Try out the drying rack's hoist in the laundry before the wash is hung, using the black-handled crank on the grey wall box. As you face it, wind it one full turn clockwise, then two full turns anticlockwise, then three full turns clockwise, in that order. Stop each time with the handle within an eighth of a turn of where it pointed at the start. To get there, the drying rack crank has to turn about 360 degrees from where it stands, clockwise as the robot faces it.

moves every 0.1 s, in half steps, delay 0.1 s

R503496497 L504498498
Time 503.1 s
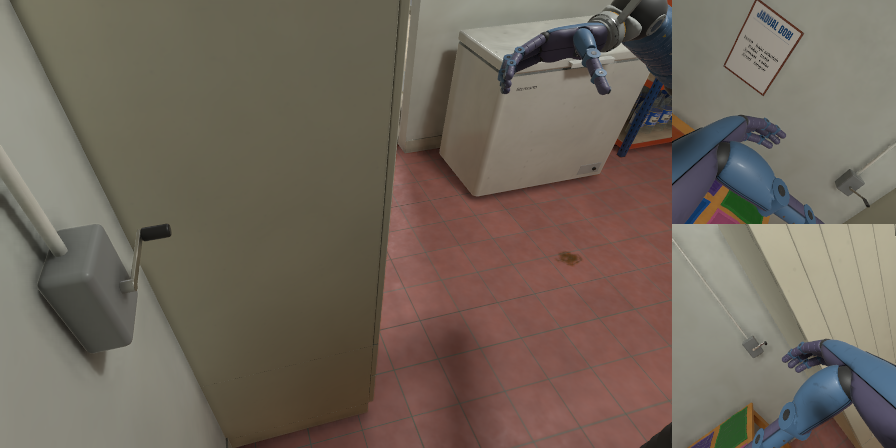C543 R585573408459531414410505544116t515473639i523611642m506611642r489611637e721614500 L581556233427518566566497575116t515527639i523389642m506389642r489389637e667637140

R491500492493496496500t500503501i500496500m500496500r500496500
R475504482486490489500t500506502i500493500m500493500r500493500
R454512467475480482500t500509502i500490500m500490500r500490500
R432520453464472477500t500510501i500490500m500490500r500490500
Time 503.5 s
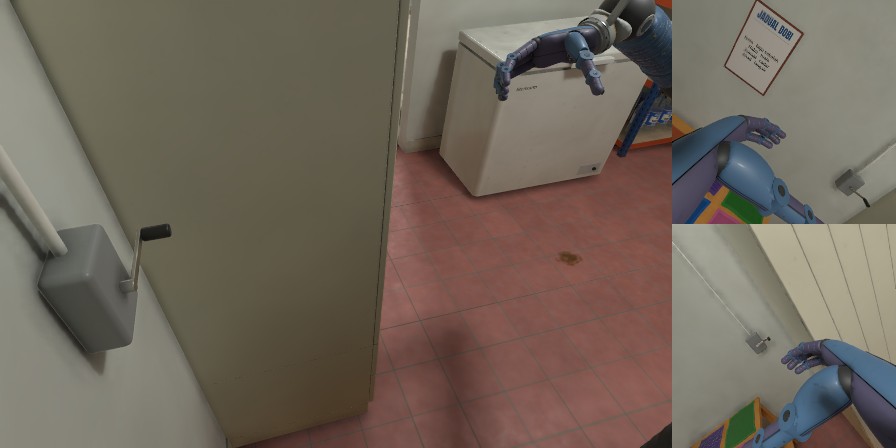C543 R582574406466526410409513538113t515478640i523605642m506605642r489606637e717613500 L581556233427519566566497575116t515527639i523389642m506389642r489389637e667637140

R413528440457466476500t500509503i500490500m500489500r500490500
R400532431453464477500t500509501i500490500m500489500r500490500 L503496497
R394534425453468477500t500511500i500490500m500489500r500489500
R394532423453476475500t500512500i500489500m500490500r500489500
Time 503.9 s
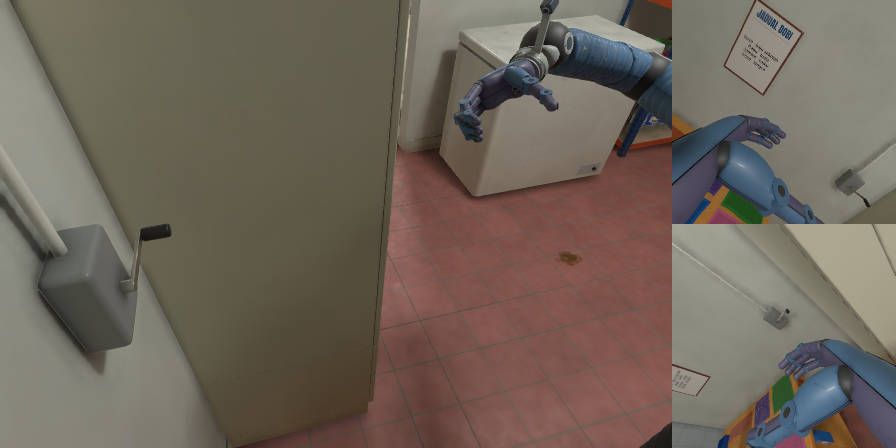C543 R562579392494498400407537505086t515491643i523591642m506591642r490592637e693613502 L580556233427519566566497575116t515527639i523389642m506389642r489389637e667637140

R396530421452484466500t500505500i500489500m500490500r500489500
R397530423453490456500t500503500i500495500m500495500r500495500
R400532425453494445500t500504498i500496500m500495500r500496500 L504498498
R402532427454498438500t500506499
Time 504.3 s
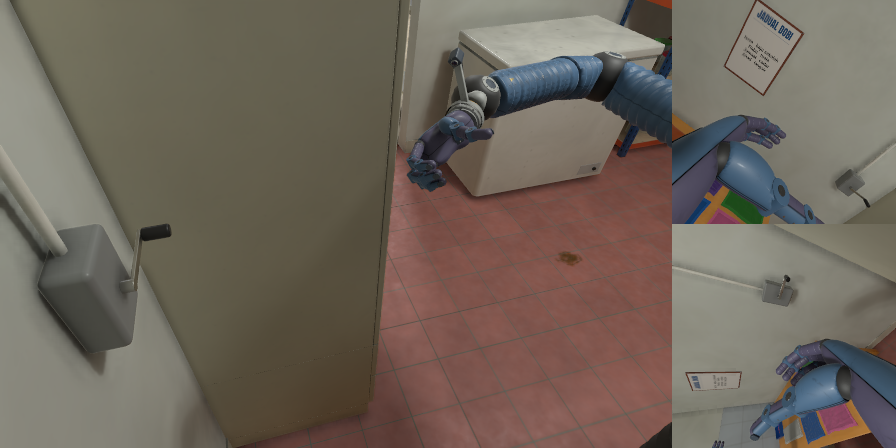C543 R539585376500463407422558477069t515497643i523580642m506581642r490581637e663610498 L581556233427519566566497575116t515527639i523389642m506389642r489389637e667637140

R399532432456502436500r500498500
R396532441460506438500t500504500i500499500e398488454 Le500502500
R394532452466510443500t500503501i500498500m500499500e407488453
R391528461472516451500t500512502i499492499m500496499
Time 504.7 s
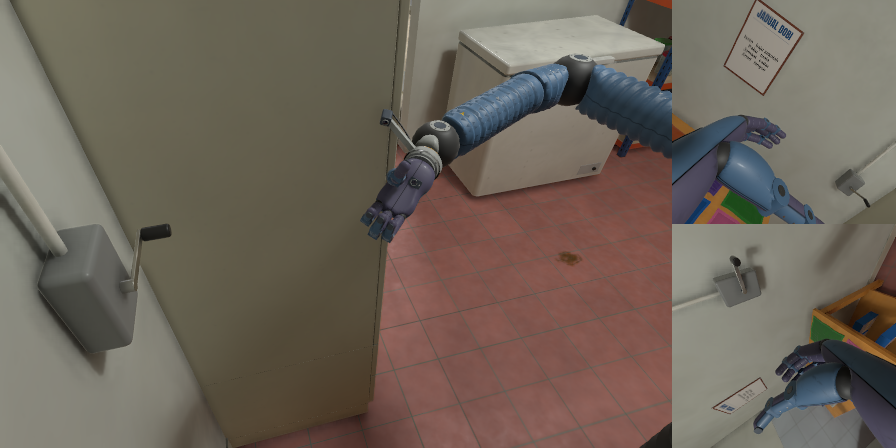C543 R514592363475441424454577456061t515503643i523578642m506578642r490579637e640608489 L580556233427519566566497575116t515527639i523389642m506389642r489389637e667637140

R389530472477524457500t500501500i500499500m500500499
R386524484483532465500i500502500m500501500
R384520495489544473500
R384520504498554479500
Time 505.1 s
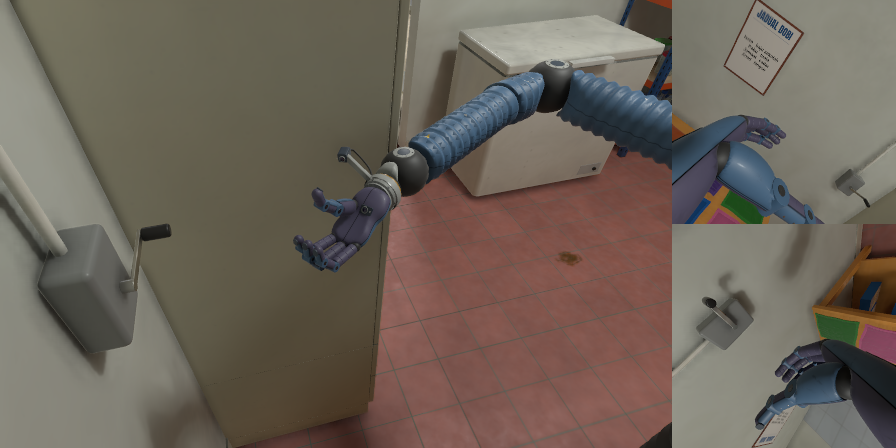C543 R486599359444441441467580450057t515505644i523577642m506577642r490579637e622607479 L581556233427519566566497575116t515527639i523389642m506389642r489389637e667637140

R387520515509566484500e429470439
R389520525521576489500 L506496497
R400522530532578489500
R417514529538572489500
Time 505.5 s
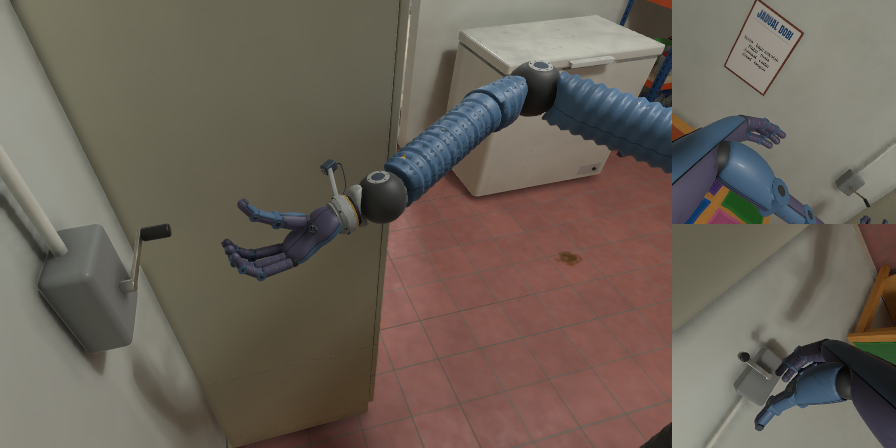C543 R459607365417452471457588478058t515505643i523577642m506578642r490579637e607602466 L581556233427519566566497575116t515527639i523389642m506389642r489389637e667637140

R441504522536558490500
R464498515529542492500
R482494510517524494500
R495492506506510497500 L504496501
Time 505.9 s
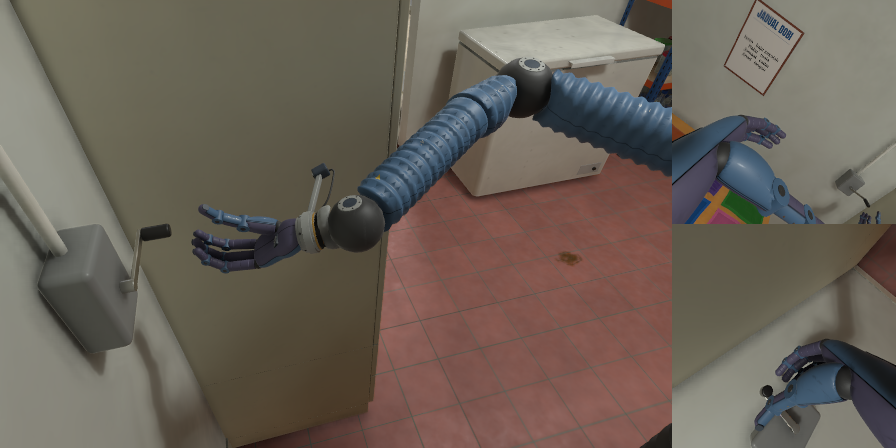C543 R447610370407463494462591515058t515505643i523577642m506578642r490579637e594594450 L581556233427519566566497575116t515527639i523389642m506389642r489389637e667637140

hold
hold
hold
hold
R504494498
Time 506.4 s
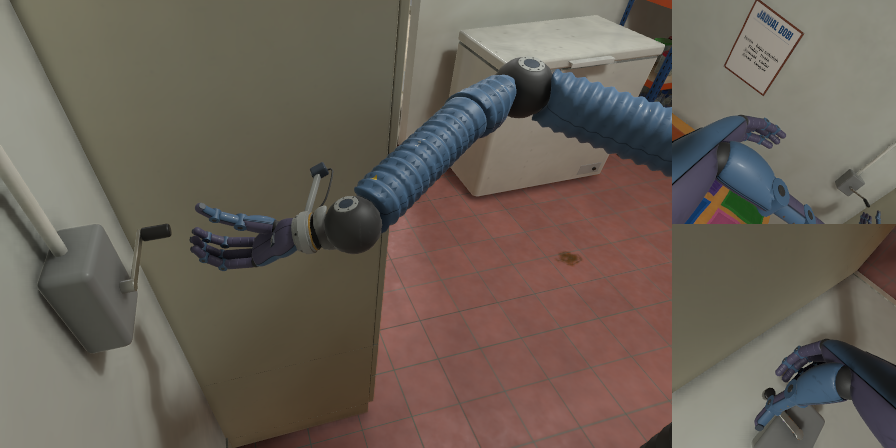C543 R446610371407464496463592517058t515505643i523577642m506578642r490579637e592593448 L581556233427519566566497575116t515527639i523389642m506389642r489389637e667637140

R506490500
L504496498
R504492501
hold
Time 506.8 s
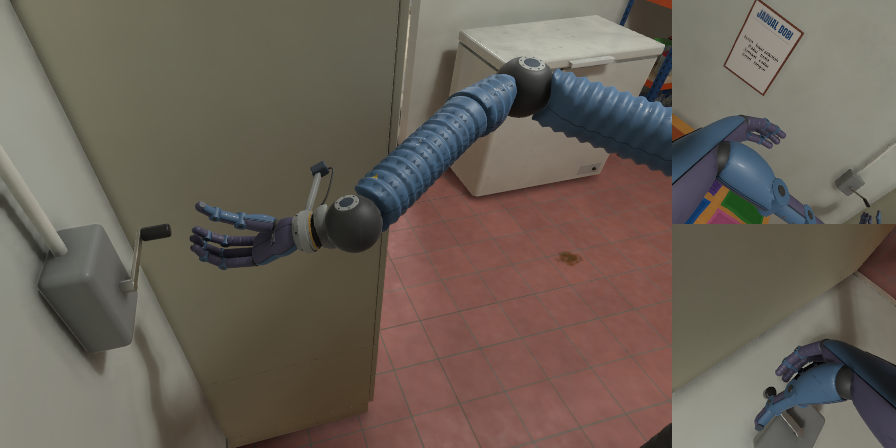C543 R447609371407464496463592517058t515505643i523577642m506578642r490579637e593592448 L581556233427519566566497575116t515527639i523389642m506389642r489389637e667637140

hold
hold
R493498496t500504500i500497500m500497500r500496500
R483500492501500501500t500505500i500495500m500495500r500495500
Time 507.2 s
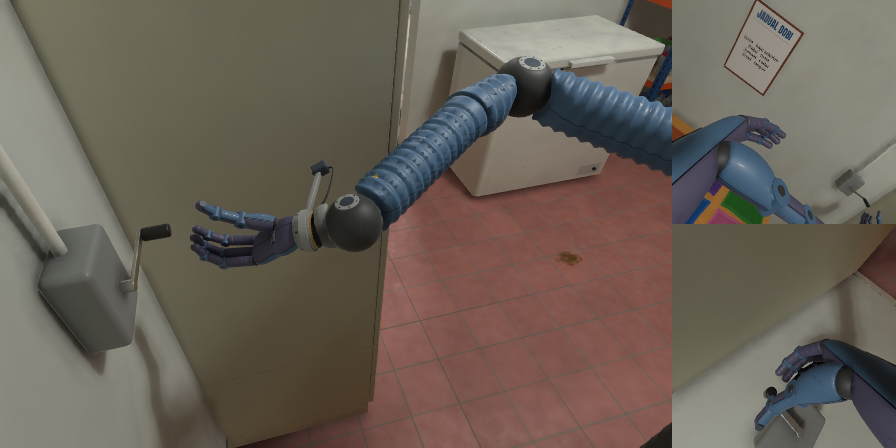C543 R446609371407464496463592517058t515505643i523577642m506578642r490579637e593592448 L581556233427519566566497575116t515527639i523389642m506389642r489389637e667637140

R470500488t500505500r500495500
R463498487t499505500i500495500m500495500r500495500
R461496488t499505500i500495500m500495500r500495500e472498457
R467496488t500505500i500495500m500495500r500495500e476496461
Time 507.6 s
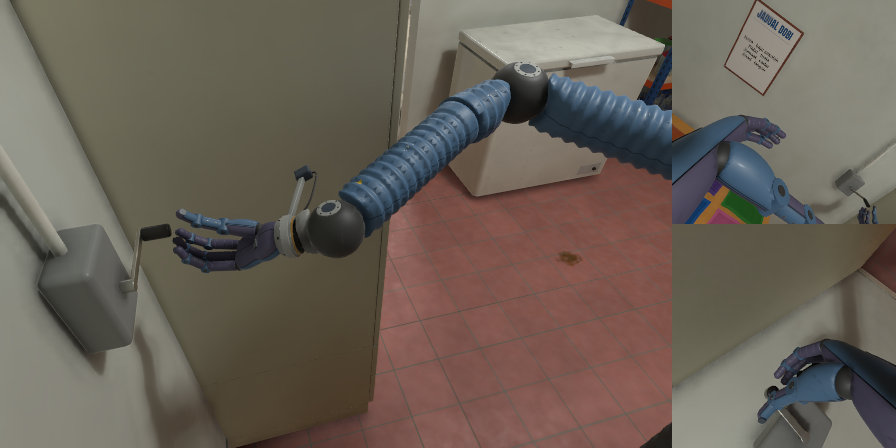C543 R439610369407463496463591517043t515513644i523571642m506571642r490572637e589593443 L581556233427519566566497575116t515527639i523389642m506389642r489389637e667637140

R474494492t500505500i500495500m500495500r500495500
R483496495t500505500i500495500m500495500r500495500
R489498498t500505500i500495500m500495500r500495500
R494496497t500505500i500495500m500495500r500495500
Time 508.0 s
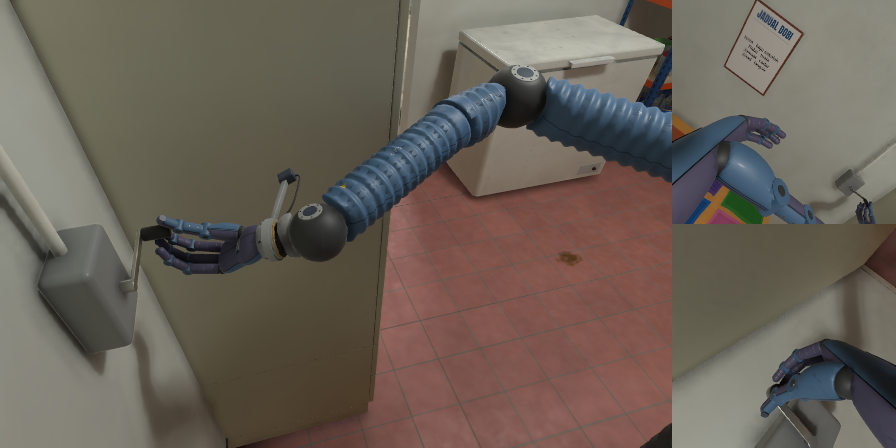C543 R433610368407463496463591517029t515520644i523564642m506564642r490565637e586592438 L581556233427519566566497575116t515527639i523389642m506389642r489389637e667637140

Rt499500500i500495500m500495500r500495500
Ri500495500m500501500r500495500
Ri500495500m500501500r500495500
Rt500502500i500500499m500499500r500496500
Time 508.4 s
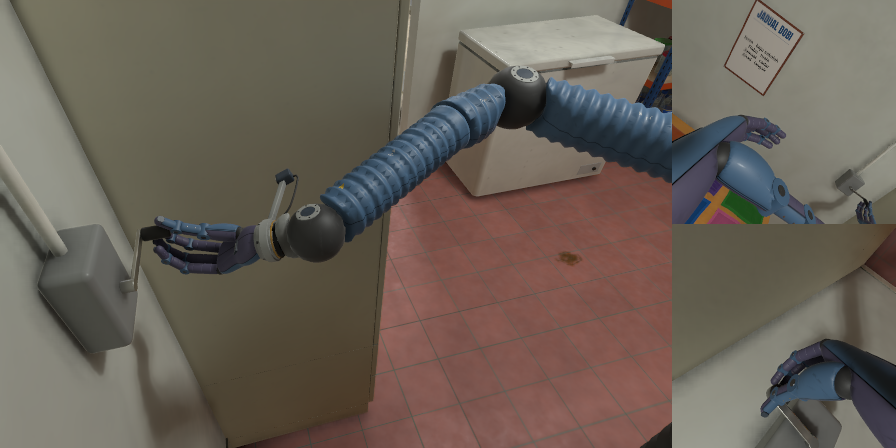C543 R433610368407463496463591517026t515520644i523559642m506563642r490559638e585592437 L581556233427519566566497575116t515527639i523389642m506389642r489389637e667637140

Rt501519500i499493497m500494498
Rt502536497i498484493m500489496
R500498497497500500500t503549493i497478490m500486494
R500512497484500496500t503546493m500485493
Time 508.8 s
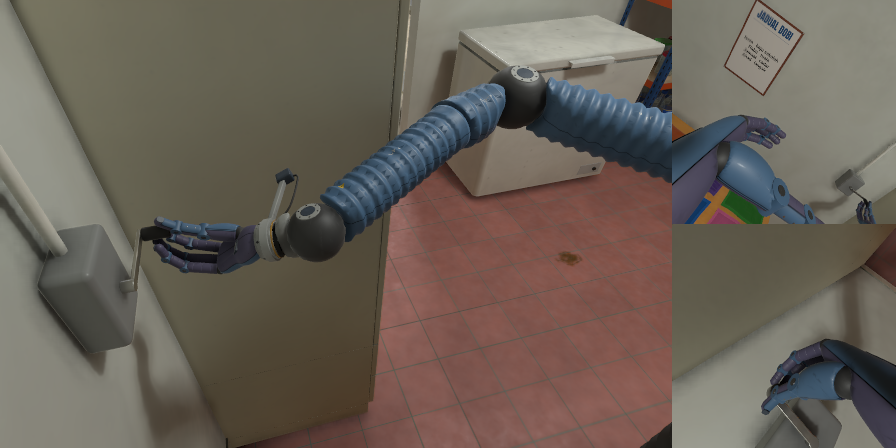C543 R433610367407463496463591517022t515523645i524557642m506563643r490556637e585592437 L581556233427519566566497575116t515527639i523389642m506389642r489389637e667637140

R500530492466500490500t503546492i496478490m500482493r500498500
R502560480443500482500
R506580467422498478500
R511582447404498476500e494554497
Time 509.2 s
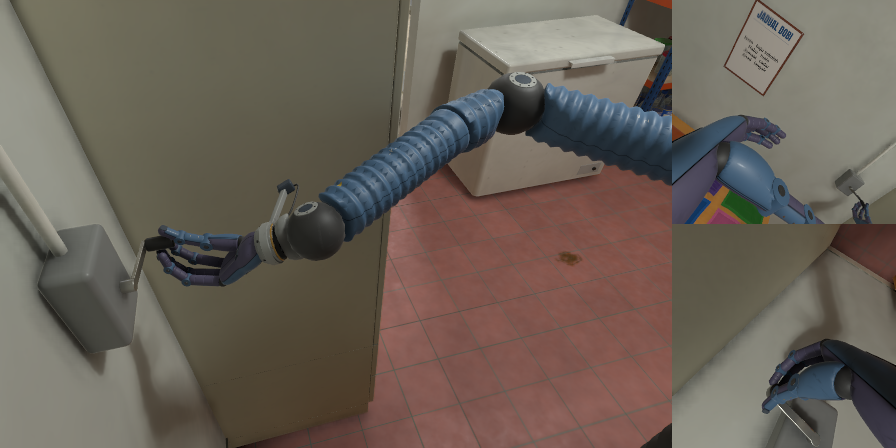C543 R433617366404472507472595486020t515524645i525556641m507563643r490554637e585596437 L581556233427518566566497575116t515527639i523389642m506389642r489389637e667637140

R516572430396498474500e493558493 Le497506503
R519554416393500474500t503548491i495481491m499484493e491564489
R522540403390498474500
R524512396390498474500
